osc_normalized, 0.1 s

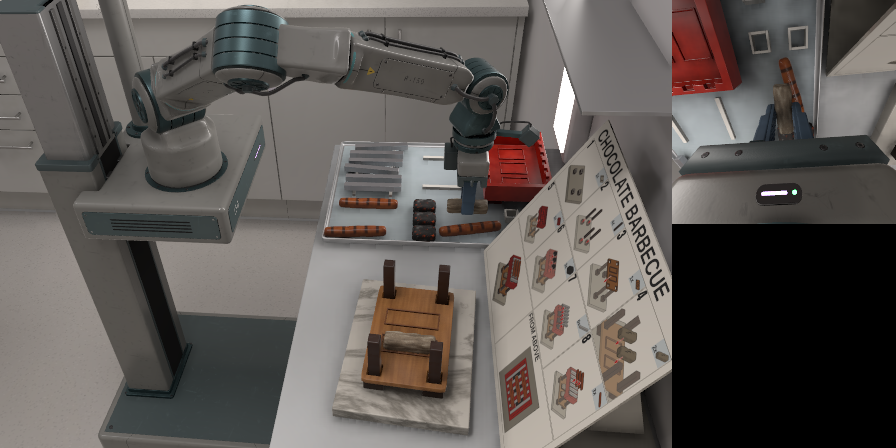R 608 -118 937, 0 0 -100, -1 -100 0, 21. Base. Camera 520 -1031 1637, -12 76 -63, 99 12 -5

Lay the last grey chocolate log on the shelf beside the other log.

[-0.043, -0.128, 0.063, 0.000, 0.000, 0.000, 1.00, 0.000, 0.000, 0.000]
